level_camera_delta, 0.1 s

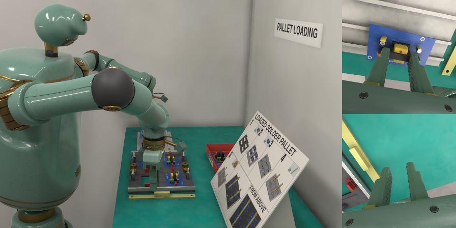R -45 527 1053, 0 100 0, -13 0 -99, 24. L -107 542 1635, 0 100 0, 2 0 -100, 29. Base. Camera 611, 0 28 96, 100 -1 0

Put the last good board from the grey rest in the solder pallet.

R500500500 L502472483500500500493 B500500500
